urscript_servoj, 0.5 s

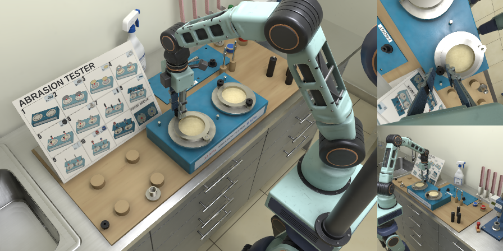R joints -33 27 -22 100 12 55 108, 499 131 142, -1 0 -100, -98 20 1, 33. Torso joints 426. Base. Camera -91 670 1002, 46 -46 -76, -70 -72 1
servoj([-0.5672, 0.4742, -0.3800, 1.7519, 0.2086, 0.9649, 1.8796])
rq_move(194)
set_torso([0.426])
set_base([0.000, 0.000, 0.0000])

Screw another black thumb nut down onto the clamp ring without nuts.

servoj([-0.3730, 0.4496, -0.1275, 1.7538, 0.0678, 0.9517, 0.8217])
rq_move(195)
